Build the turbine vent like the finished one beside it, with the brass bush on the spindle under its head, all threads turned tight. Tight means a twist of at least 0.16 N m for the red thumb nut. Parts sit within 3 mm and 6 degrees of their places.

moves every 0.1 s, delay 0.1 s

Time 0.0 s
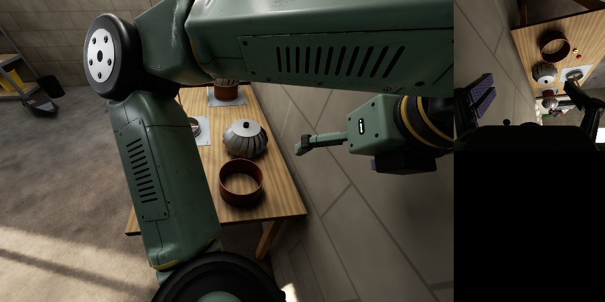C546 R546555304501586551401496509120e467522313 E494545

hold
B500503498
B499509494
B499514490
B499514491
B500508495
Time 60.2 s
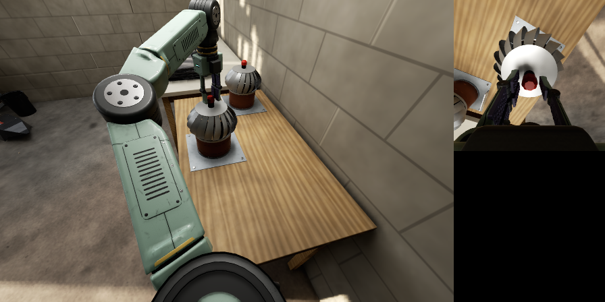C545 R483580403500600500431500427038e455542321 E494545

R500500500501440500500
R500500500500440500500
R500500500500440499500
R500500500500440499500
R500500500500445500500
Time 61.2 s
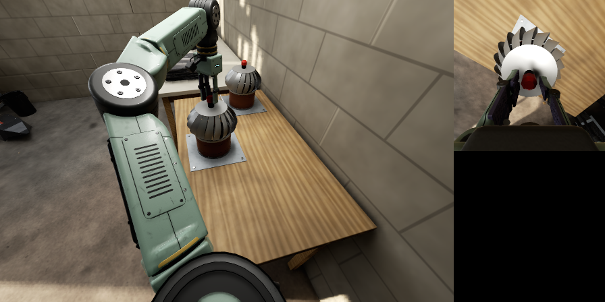C545 R483580403500600500574500432038e456538319 E494545

R501500500500503500500
R500500500500508500500
R500500500500526500500
R500500500500546500500
R500500500500557500500
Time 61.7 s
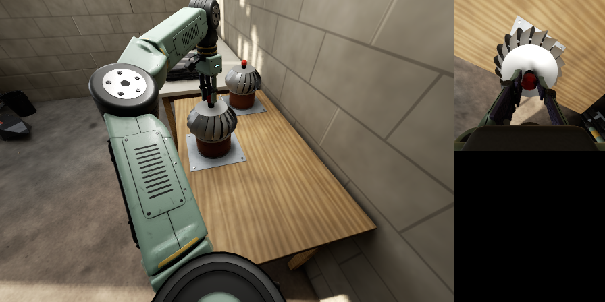C545 R483580403500600500562500422028e456538319 E494545

R500500500500560500500
R500500500500560500500
R500500500500560500500
R500500500500560500500
R500500500500559500500
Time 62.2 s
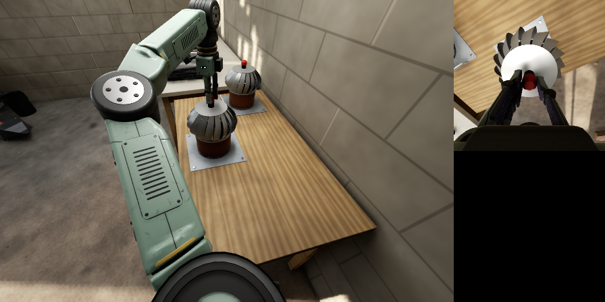C545 R483580403500600500465500406027e455541320 E494545

R500500500500560500500
R500500500500560500500
R500500500500559500500
R500500500500560500500
R501500500500559500500
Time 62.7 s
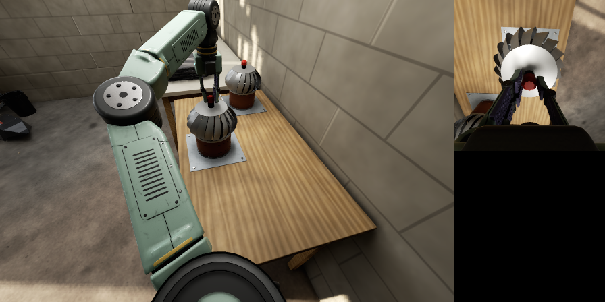C545 R483580403500600500401500483027e455544321 E494545

R501500500500560500500
R501500500500560500500
R501500500500560500500
R501500500500560500500
R501500500500560500500
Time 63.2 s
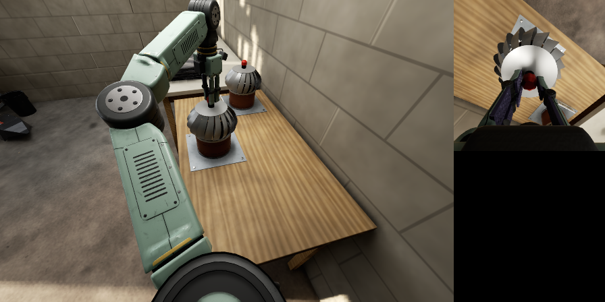C545 R483580403500600500435500576027e455546322 E494545

R501500500500560500500
R501500500500560500500
R501500500500559500500
R501500500500561500500
R501500500500560500500
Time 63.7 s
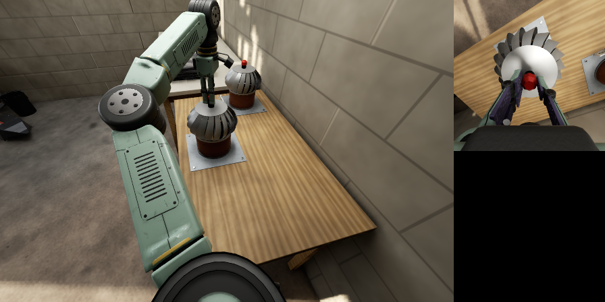C545 R483580403500600500533500594027e455548323 E494545

R501500500500560500500
R501500500500559500500
R501500499500556500500
R501500499500537500500
hold
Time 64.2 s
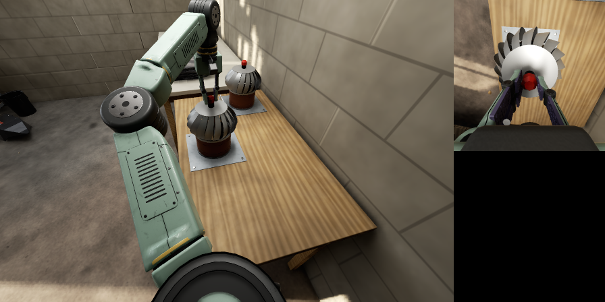C545 R483580403500600500598500520027e454549323 E494545

R501500499500503500500
hold
hold
R500500500
hold
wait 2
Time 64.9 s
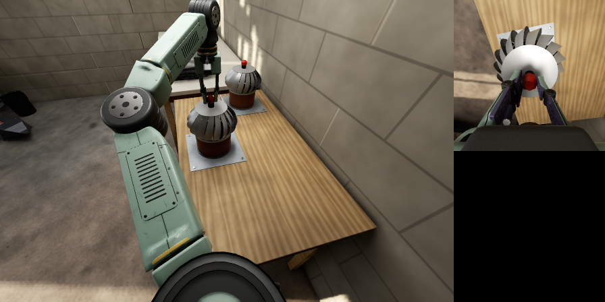C545 R483580403500600500600500506027e454549323 E494545

R501500499500498500511
R501500499500492500500
R501500499500473500500
R500500500500453500500
R500500500500443500500
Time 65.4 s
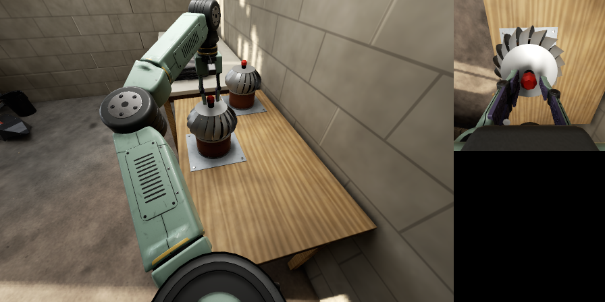C545 R484580403500600500595500530038e454549323 E494545

R500500501500440500500
R500500500500441500500
R500500500500441500500
R499500500500440500500
R500500500500440500500
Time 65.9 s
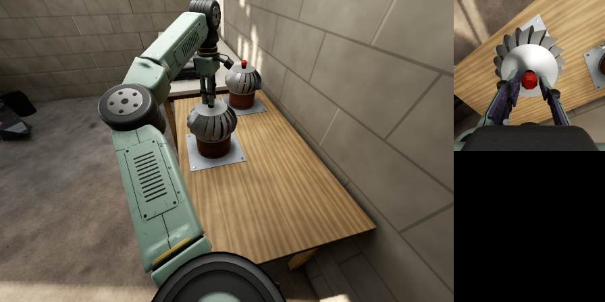C545 R484580403500600500522500598038e454548323 E494545

R500500500500441500500
R500500500500441500500
R500500500501440500500
R500500500501441500500
R500500500500442500500
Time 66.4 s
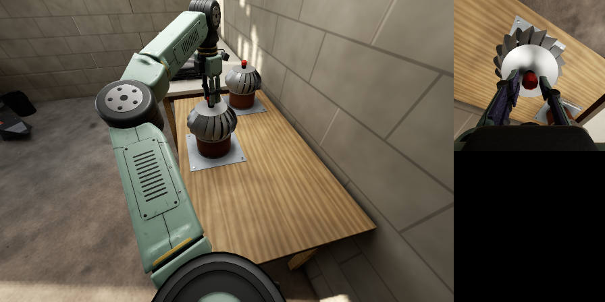C545 R484580403500600500427500568038e455546322 E494545

R500500500500440500500
R500500500500441500500
R500500500500441500500
R500500500500441500500
R500500500500441500500
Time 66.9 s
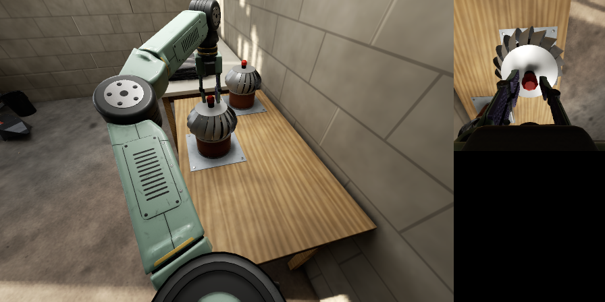C545 R484580403500600500405500470038e455543321 E494545

R500499500501441500500
R500499500501441500500
R500500500500441500500
R500500500500441499500
R500500500500441499500
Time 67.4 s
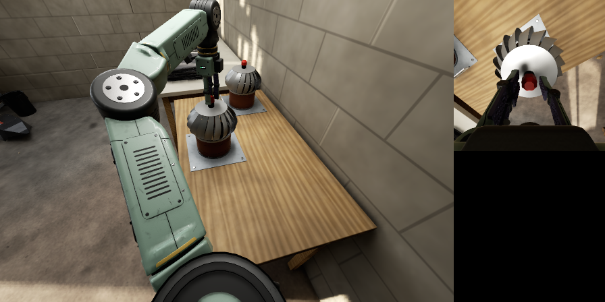C545 R484580403500600500477500403038e456540320 E494545

R500500499500441500500
R500500500500440500500
R500500500500445500500
R500500500500464500500
R500500500500486500500
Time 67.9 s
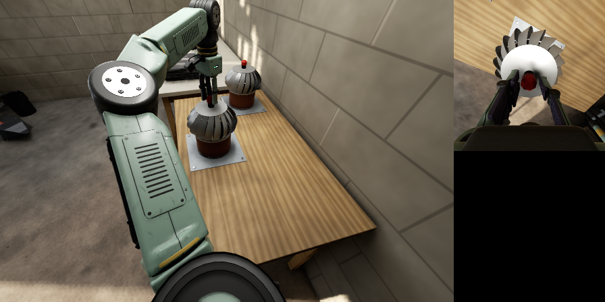C545 R483580403500600500570500428038e457537319 E494545

hold
R500500500500500500500
R500500500500500500462
R500500500500502500500
R500500500500508500500
R500500500500527500500
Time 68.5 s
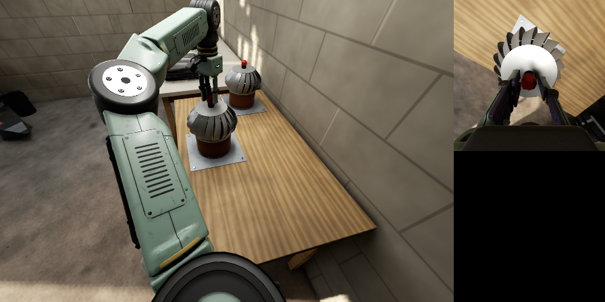C545 R484580403500600500573500432031e457536318 E494545

R501500499500546500500
R500500499500557500500
R500500499499559500500
R500500500499559500500
R500500500500559500500
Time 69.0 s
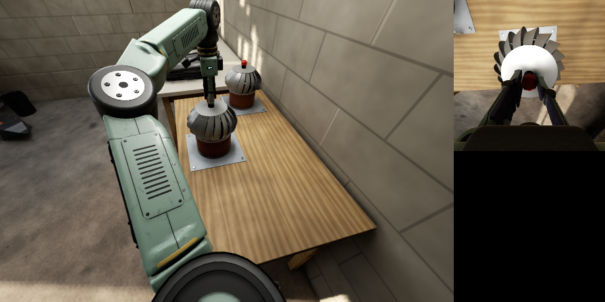C545 R484580403500600500506500400027e456539319 E494545

R500500500500560500500
R500500500500559500500
R500500500500560500500
R501500500500561500500
R501500501500559500500
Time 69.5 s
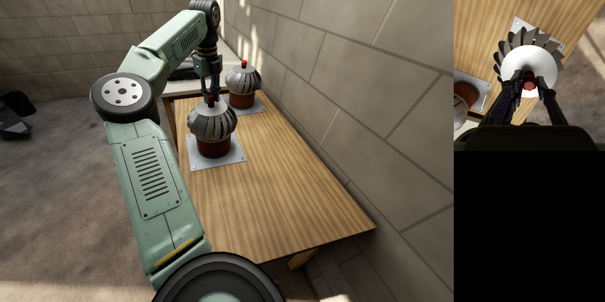C545 R483580403500600500417500445027e455542320 E494545

R501500501500559500500
R501500501500559500500
R501500500500560500500
R502500500500559500500
R502500500500560500500
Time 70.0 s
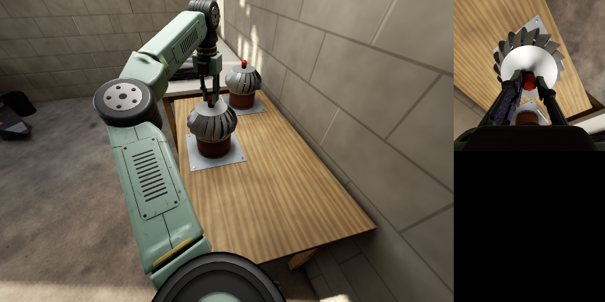C545 R483581403500600500410500543027e454545321 E494545

R502500500500559500500
R502500500500560500500
R502500500500561500500
R502500499500561500500
R502500499500560500500
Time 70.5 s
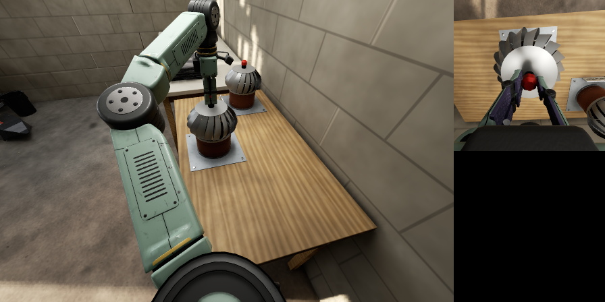C545 R483581403500600500493500600027e455547322 E494545

R502500499500560500500
R502500499500560500500
R502500499500560500500
R502500498500559500500
R501500498500557500500
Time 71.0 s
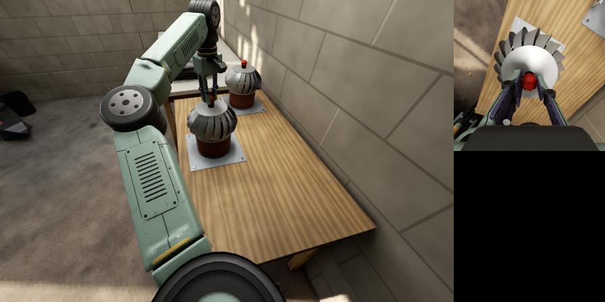C545 R483581403500600500582500557027e455548323 E494545

R501500498500537500500
hold
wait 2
R500500500500500500500
hold
hold
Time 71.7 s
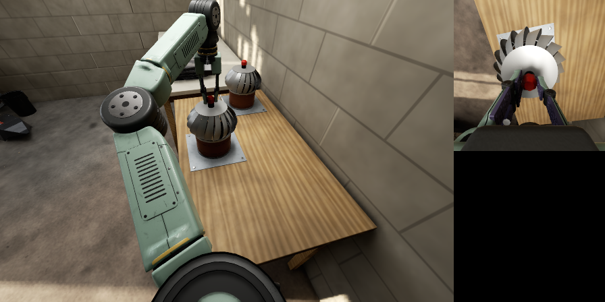C545 R483581404500600500600500506027e454549323 E494545

hold
R500500499500497500511
R501500498500492500500
R501500498500474500500
R500500500500454500500
R499500501500443500500
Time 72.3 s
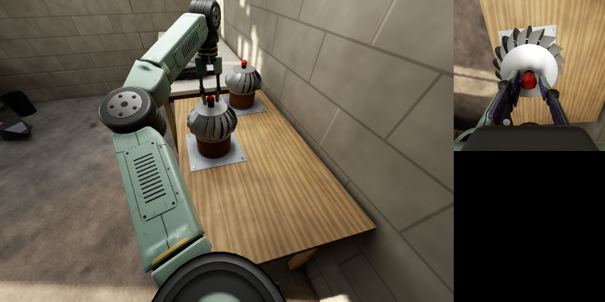C545 R484581403500600500598500522038e454549323 E494545

R500500500500440499500
R501500500500441499500
R500500500500440500500
R500500500500441500500
R500500500500442500500
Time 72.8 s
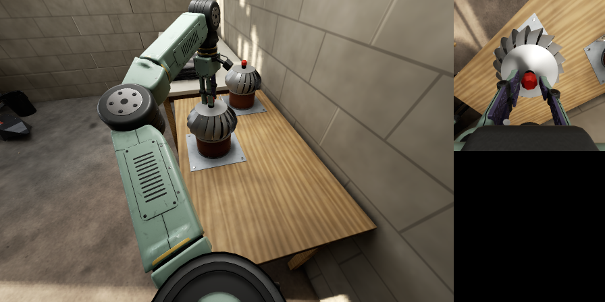C545 R483581403500600500531500595038e454547322 E494545

R500500500500441500500
R500500500500440500500
R500500500500440500500
R499500500500441500500
R500500500500440500500
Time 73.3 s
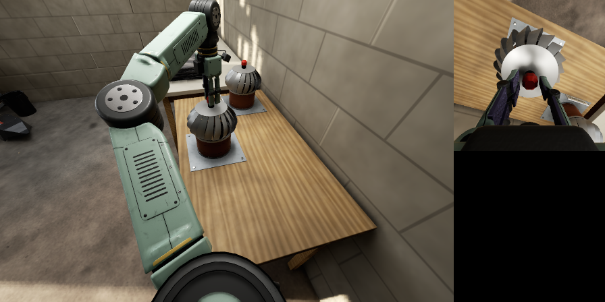C545 R483581403500600500434500576038e455545322 E494545

R500500500501441500500
R500500500500440500500
R500500500500440500500
R500500500500441500500
R500500500500440500500
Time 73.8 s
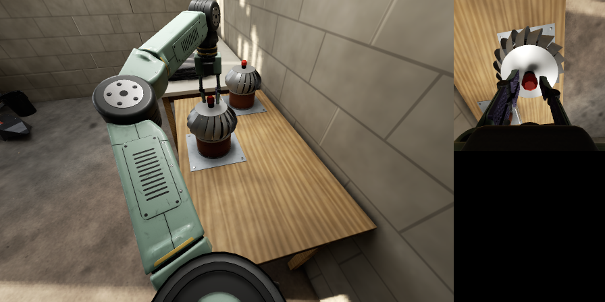C545 R483581403500600500402500481038e455543321 E494545

R500499500500440500500
R500500500500440500500
R500500500500441500500
R500500500500441500500
R500500500500441500500
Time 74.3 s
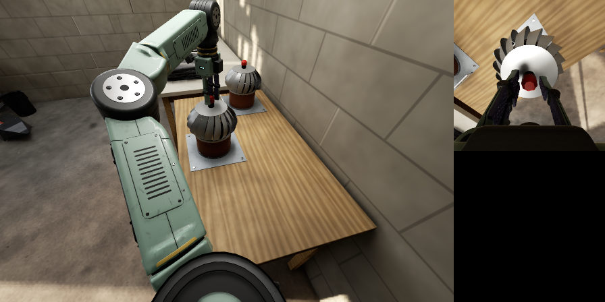C545 R483581403500600500468500405038e456540320 E494545

R500500500500441500500
R500500500500441500500
R500499500501444500500
R500500500500463500500
R500500499500485500500
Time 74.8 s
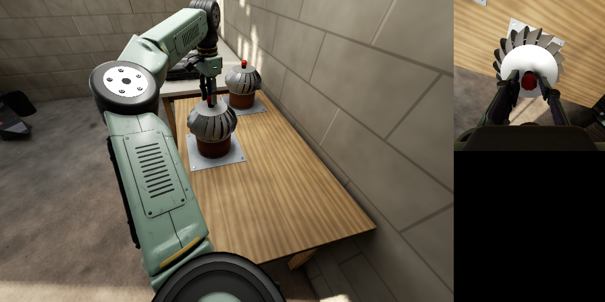C545 R483581403500600500564500423038e457536318 E494545

hold
R500500500
hold
hold
hold
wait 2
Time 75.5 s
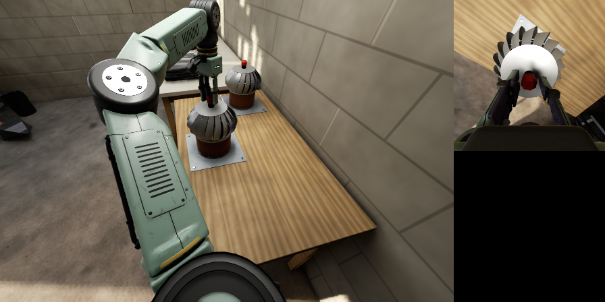C545 R483581403500600500573500432038e457536318 E494545

R499500501500502500462
R499500501500508500500
R500500500500527500500
R501500500500546500500
R499500500500556500500
R499500500500560500500
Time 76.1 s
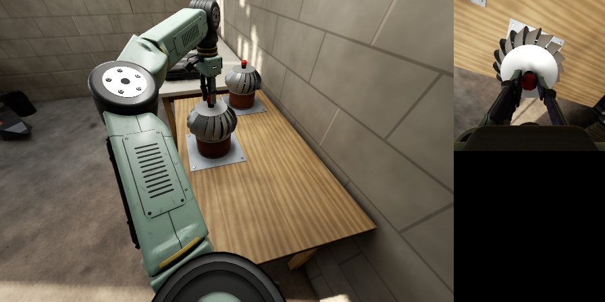C545 R483581403500600500546500411028e457537319 E494545

R499500500500559500500
R499500501500559500500
R500500501500559500500
R500500501500560500500
R500500501500560500500
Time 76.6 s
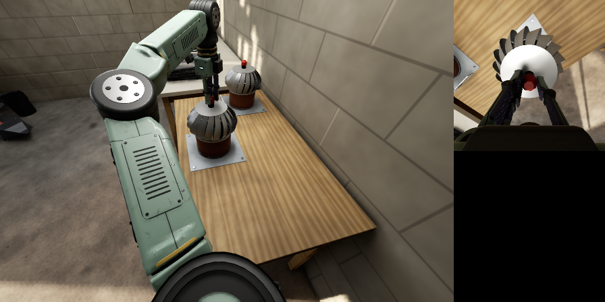C545 R483581403500600500447500415027e455541320 E494545

R500500501500560500500
R500500501500560500500
R500500501500559500500
R501500501500559500500
R501500501500559500500
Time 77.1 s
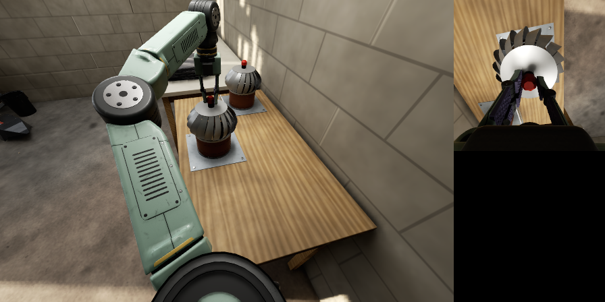C545 R483581403500600500400500504027e455544321 E494545

R501500501500560500500
R501500500500559500500
R501500500500560500500
R501500500500560500500
R501500500500559500500
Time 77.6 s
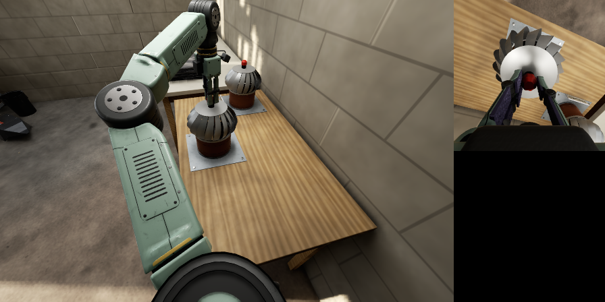C545 R483581403500600500453500588027e454546322 E494545

R501500500500559500500
R501500499500560500500
R501500499500559500500
R501500499500560500500
R501500499500559500500
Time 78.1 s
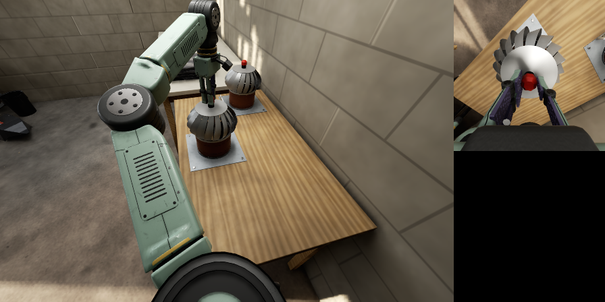C545 R483581403500600500553500585027e454548322 E494545

R500500499500559500500
R500500499500555500500
R500500499500537500500
R500500499500516500500
hold
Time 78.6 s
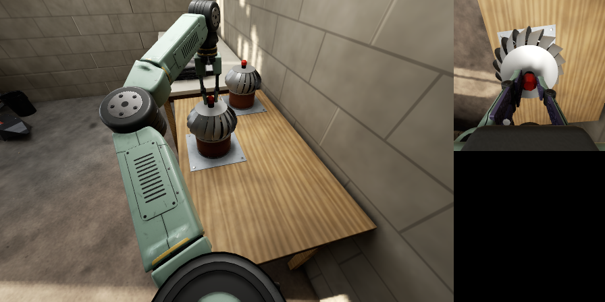C545 R483581403500600500600500509027e454549323 E494545

hold
R500500499500497500511
R500500499500492500500
R500500500500474500500
R499500500500457500500
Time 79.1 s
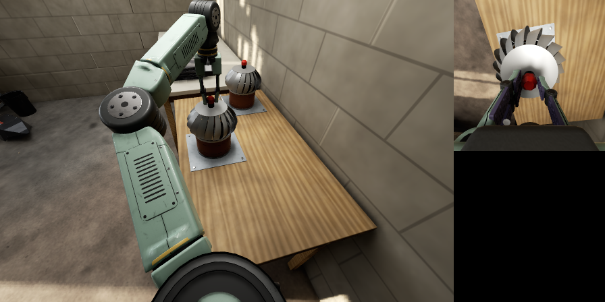C545 R483581403500600500599500510034e454549323 E494545

R500500500500447500500
R500500500500444500500
R500500500500445500500
R500500500500445500500
R500500500500444500500
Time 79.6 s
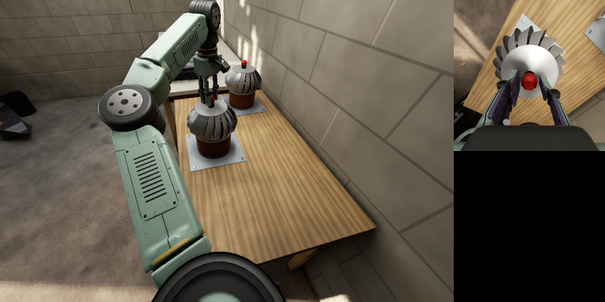C545 R483581403500600500557500582038e454548323 E494545

R500500500500445500500
R500500500501444500500
R500499500501445500500
R500500500500445500500
R500500500500445499500
